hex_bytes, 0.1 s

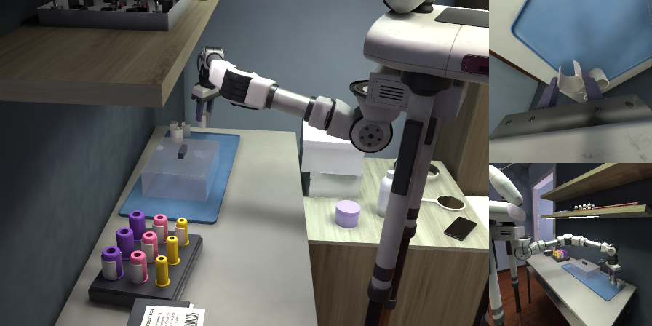R -125 675 1652, -14 99 10, -57 0 -82, 44. Base. Camera 1555, 1 46 89, 100 -3 0

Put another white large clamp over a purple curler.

83A8DF70A8038077EDAE7800800800
